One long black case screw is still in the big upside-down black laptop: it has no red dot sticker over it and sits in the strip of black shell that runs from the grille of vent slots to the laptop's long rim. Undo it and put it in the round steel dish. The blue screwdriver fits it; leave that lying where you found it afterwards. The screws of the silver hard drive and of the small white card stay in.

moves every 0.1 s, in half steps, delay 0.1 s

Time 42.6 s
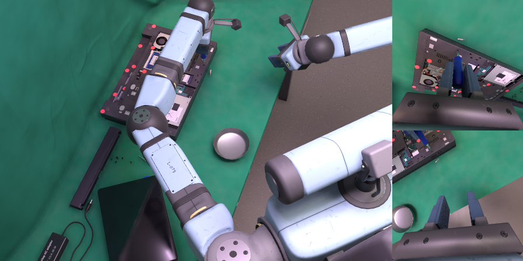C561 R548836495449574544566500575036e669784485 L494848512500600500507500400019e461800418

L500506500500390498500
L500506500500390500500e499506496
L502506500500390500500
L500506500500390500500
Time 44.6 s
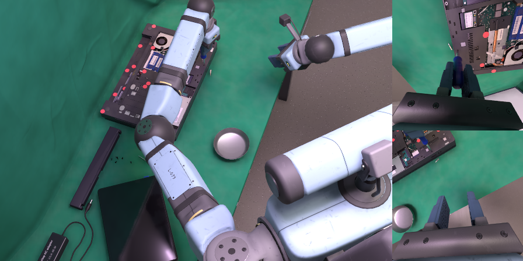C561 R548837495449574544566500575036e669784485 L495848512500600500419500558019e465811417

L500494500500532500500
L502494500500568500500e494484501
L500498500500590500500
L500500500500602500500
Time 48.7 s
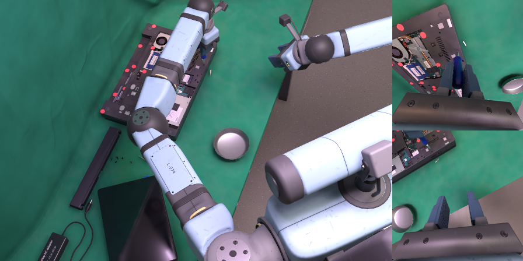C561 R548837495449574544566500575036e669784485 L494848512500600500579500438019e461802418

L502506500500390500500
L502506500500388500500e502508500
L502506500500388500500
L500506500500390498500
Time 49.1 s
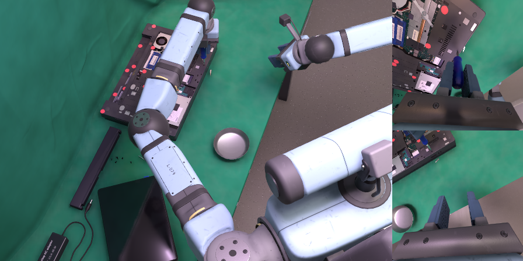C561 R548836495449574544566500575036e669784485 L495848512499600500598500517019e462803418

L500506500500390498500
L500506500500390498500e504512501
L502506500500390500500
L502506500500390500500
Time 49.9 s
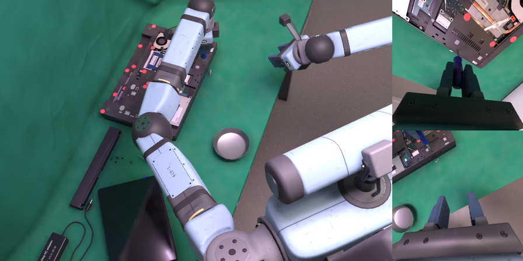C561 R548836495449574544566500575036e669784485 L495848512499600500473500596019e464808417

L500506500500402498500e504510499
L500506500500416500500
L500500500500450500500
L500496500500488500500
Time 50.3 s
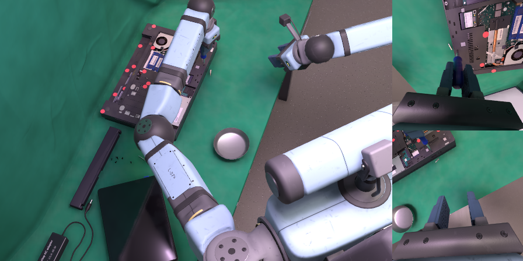C561 R548836495449574544566500575036e669784485 L495848512500600500421500562019e464810417

L500494500500530500500
L502494500500568500500
L502496500500592500500e494484503
L500500500500602500500
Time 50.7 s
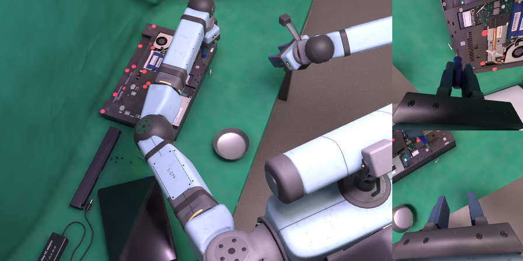C561 R548837495449574544566500575036e669784485 L495847512500600500442500582019e464808417

L498500500500606500500
L498500500500608500500
L500498500498608500500e496484501
L500500498498608500500
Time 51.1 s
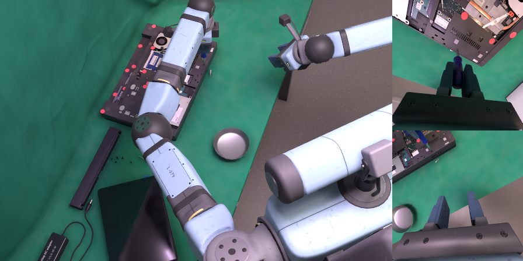C561 R548837495449574544566500575036e669784485 L495847512500600500521500598019e463806418

L500500500500608500500
L500500500500608500500e494486499
L500498500500608500500
L500498500500608500500
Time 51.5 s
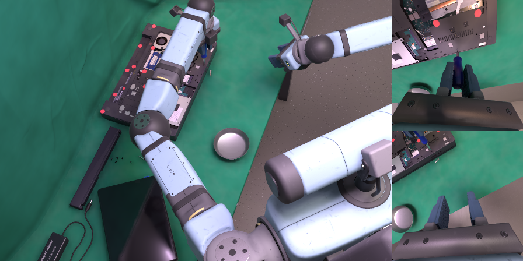C561 R548837495449574544566500575036e669784485 L495847512500600500586500550019e462803418

L500502500500608500500
L498502500500608500500e496488501
L498500500500608500500
L500498500500608500500
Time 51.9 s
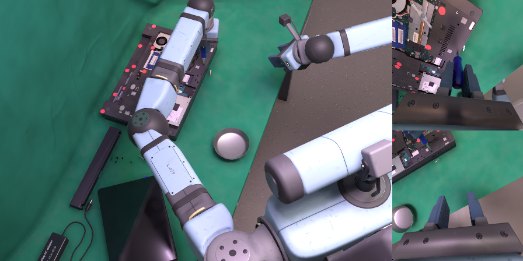C561 R548837495449574544566500575036e669784485 L494847512500600500595500470019e461801418

L502500500500608500500
L500500500500608500500e498488502
L500500500500608500500
L500498500500608500500
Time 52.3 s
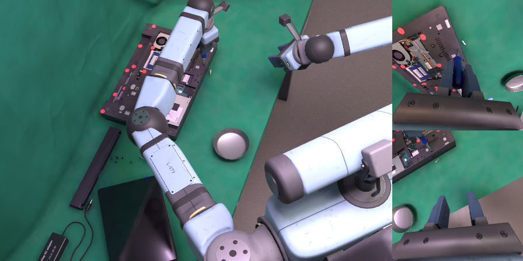C561 R548837495449574544566500575036e669784485 L494847512500600500542500409019e461800418

L500500502500608500500
L500500502500606500500e500488502
L500500500500598500500
L498500500502582500500
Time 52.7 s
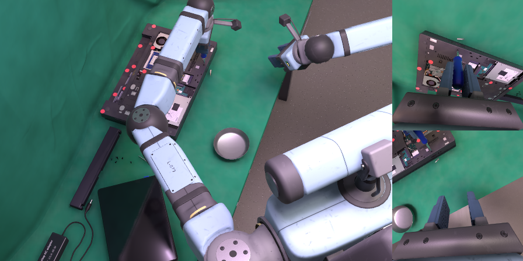C561 R548837495449574544566500575036e669784485 L494847512500600500462500407019e461798418

L500508500502548500500
L500512500
L500508500500502500500
L500506500
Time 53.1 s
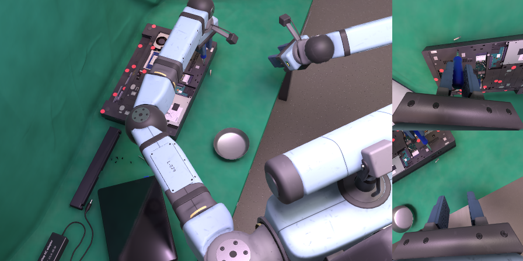C561 R548836495449574544566500575036e669784485 L494848512500600501436500423019e461799418

hold
hold
L500506500498464500500
L500506500498426500500
L500506498500406500500e498504498
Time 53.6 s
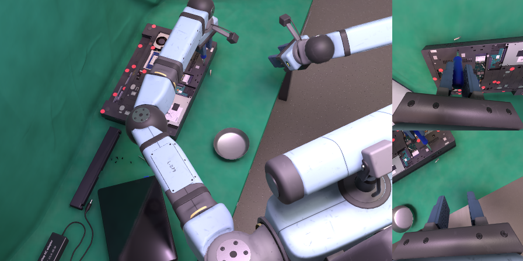C561 R548837495449574544566500575036e669784485 L494848512500600500452500413019e461799418

L500506498500396500500
L500506498500392498500
L500506498498390498500e502508500
L500506498498388498500
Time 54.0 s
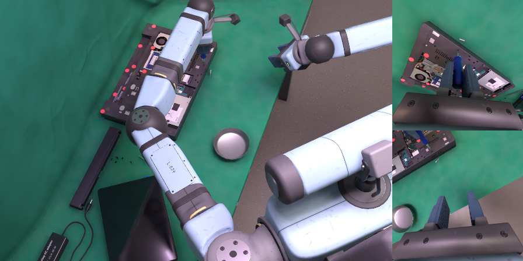C561 R548837495449574544566500575036e669784485 L494848512500600501527501404019e460800418

L502506498498388500500
L502506500498390500500e504506499
L502506500500390498500
L502506498500390498500
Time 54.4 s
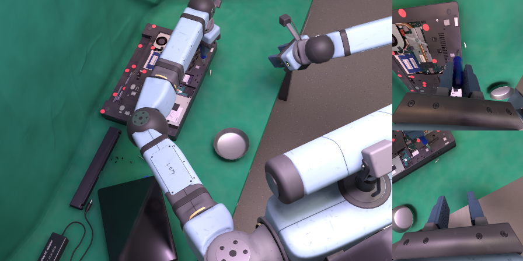C561 R548837495449574544566500575036e669784485 L494848512499600500590501456019e461802418

L502506500500390498500
L502506500500390498500e504510501
L502506500500390498500
L502506500500390498500
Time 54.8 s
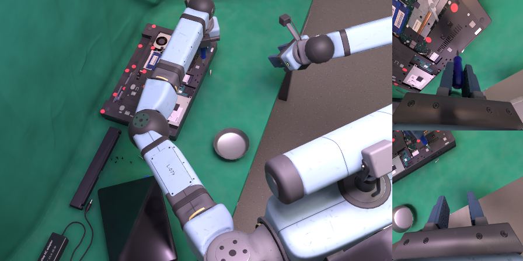C561 R548836495449574544566500575036e669784485 L494848512499600501593501537019e462804417

L502506500500390498500e504512499
L502506500500390498500
L500506500500388498500
L500506500500388498500e504512499
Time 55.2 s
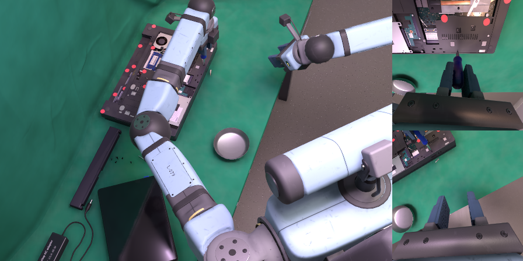C561 R548837495449574544566500575036e669784485 L495848512499600500535500594019e463807417

L500506500500390498500
L500506500500390498500
L500506502500392500500
L500506502500400500500e506510501
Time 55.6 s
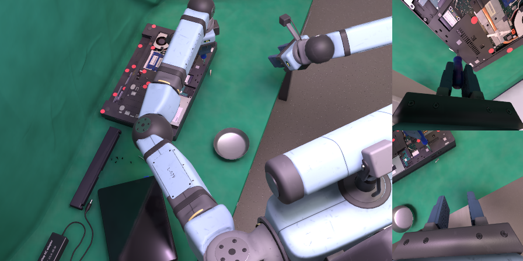C561 R548837495449574544566500575036e669784485 L495848512500600500463500593019e463809417

L500506500500416500500
L500500500500450500500
L500496500500488500500
L500494500500530500500
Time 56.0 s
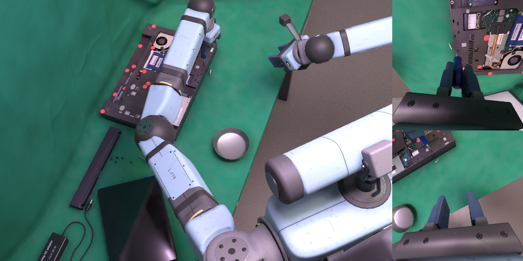C561 R548837495449574544566500575036e669784485 L495848512500600500418500557019e464810417

L500494500500568500500
L500498500500590500500e492484499
L500500500500602500500
L500500500500608500500
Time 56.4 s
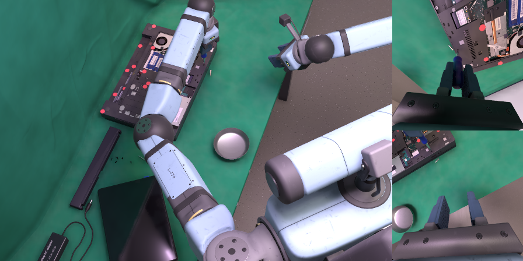C561 R548837495449574544566500575036e669784485 L495847512499600500459500591019e463808417

L500498500500608500500
L500498500498608500500e496484501
L500500498498608500500
L498500498500608500500
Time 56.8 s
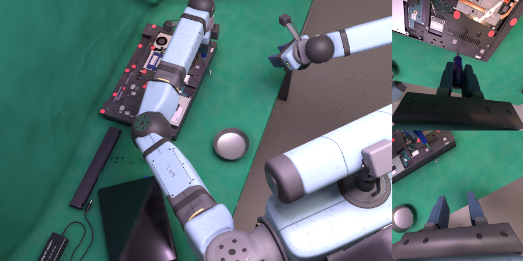C561 R548837495449574544566500575036e669784485 L495847512500600500541500591019e462805418

L498500500500608500500e496488502
L500500500500608500500
L502500500500608500500
L500500500500608500500e496488501
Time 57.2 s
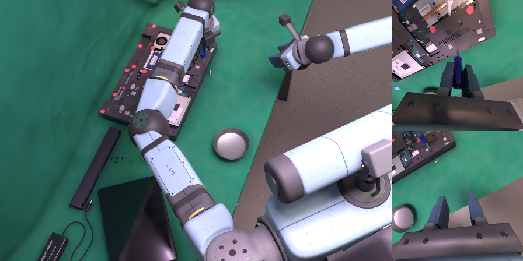C561 R548837495449574544566500575036e669784485 L495847512500600500595500531019e461803417

L498500500500608500500
L500500500500608500500
L500498500500608500500
L500498500500608500500e498488502
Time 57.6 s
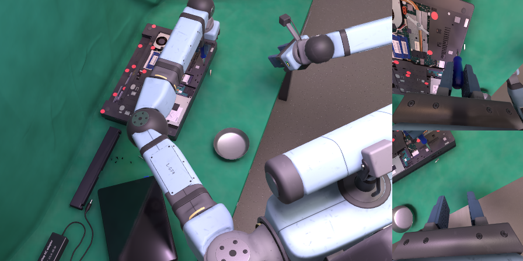C561 R548837495449574544566500575036e669784485 L495847512500600500587500450019e461802417

L500500500500608500500
L500500502500608500500
L500502502500608500500e500490502
L500500500500608500500
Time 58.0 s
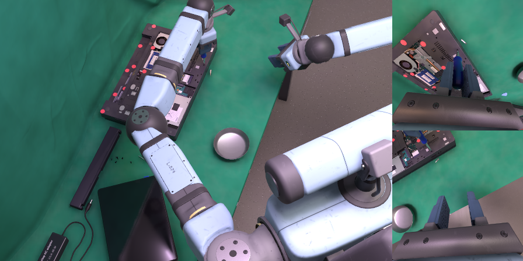C561 R548837495449574544566500575036e669784485 L494847512500600500522500402019e461799418

L498498500500606500500
L500500500500596500500
L500502500500582500500
L500508500502548500500e496496499
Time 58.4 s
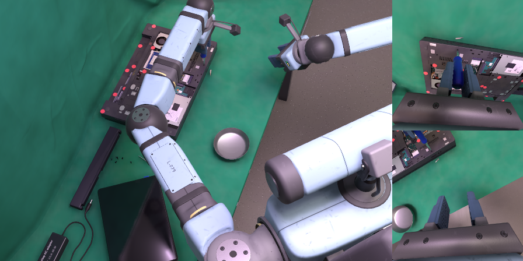C561 R548837495449574544566500575036e669784485 L494847512500600500448500415019e461799418

L500510500502516500500
L500506500
hold
hold
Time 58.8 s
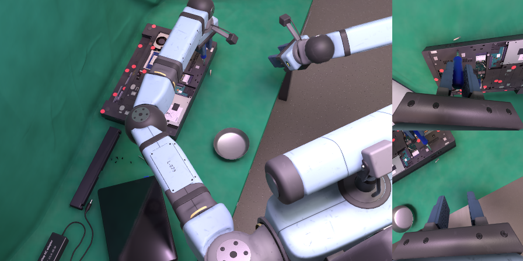C561 R548836495449574544566500575036e669784485 L494848512500600500436500423019e460798418

L500506500500464500500
L500506500500426500500
L500506500500406500500
L500506500498396500500e504508499
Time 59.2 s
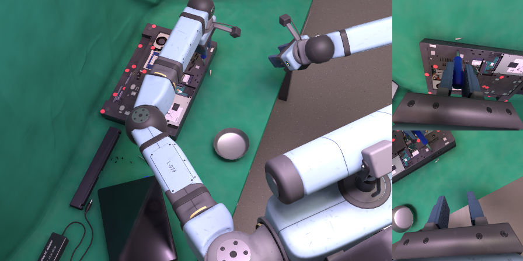C561 R548837495449574544566500575036e669784485 L494848512500600501477501403019e461800418

L500506500498390500500
L500506500500390500500e500504498
L500506498500390498500
L500506498500390498500
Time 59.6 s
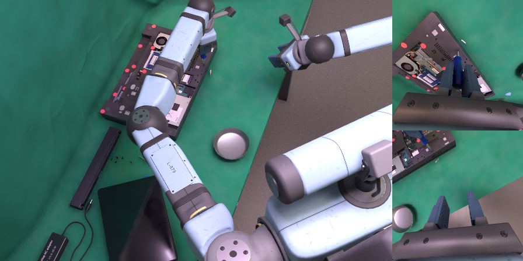C561 R548837495449574544566500575036e669784485 L494848512500600501556501417019e461800418

L500506500500390500500
L500506500498388500500e504508498
L500506500500388498500
L500506500500390498500
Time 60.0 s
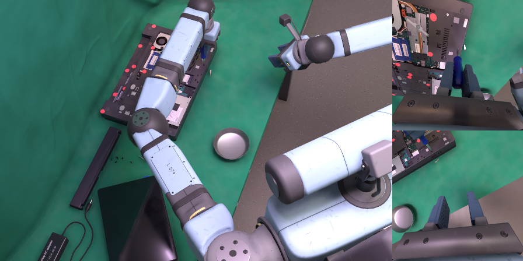C561 R548836495449574544566500575036e669784485 L494848512500600501599500486019e461802417

L502506500500390500500e504510499
L502506500500390500500
L502506500500390498500
L500506500500390498500e504514499
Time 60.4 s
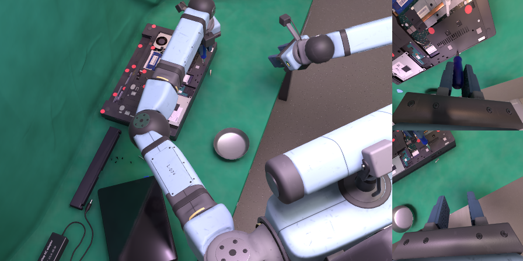C561 R548837495449574544566500575036e669784485 L495848512499600501577500564019e462805417

L500506500500390498500
L500506500500390498500e504512501
L502506500500390498500
L502506500500390498500
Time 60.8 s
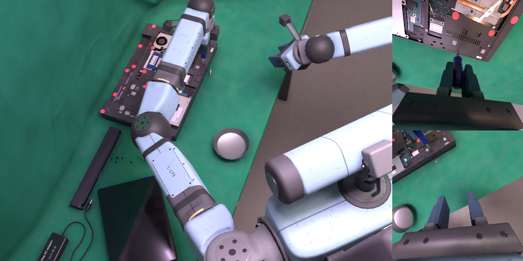C561 R548837495449574544566500575036e669784485 L495848512500600500504500600019e463807417

L500506502500388498500e506512499
L500506502500390498500
L500506500500400500500
L500506500500416500500
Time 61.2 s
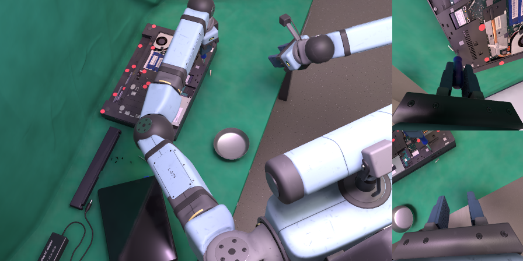C561 R548837495449574544566500575036e669784485 L495848512500600500431500572019e464810417

L500500500500452500500
L500496500500488500500
L500494500500530500500e494488501
L500494500500568500500
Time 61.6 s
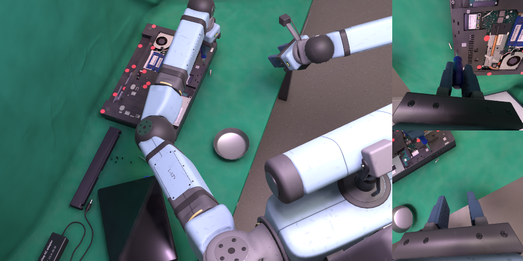C561 R548837495449574544566500575036e669784485 L495847512500600500424500565019e464810417

L500496500500592500500
L500500500500602500500e494486503
L500500500500606500500
L500500500500608500500
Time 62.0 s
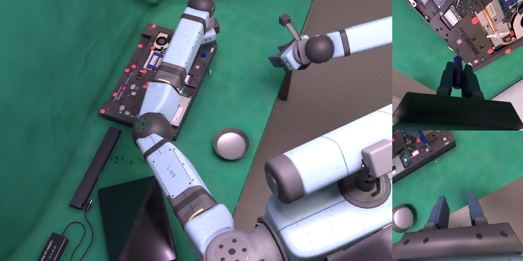C561 R548837495449574544566500575036e669784485 L495847512500600500489500599019e463807417

L500500498500608500500
L500500498500608500500e492484501
L500500500498608500500
L500498500498608500500
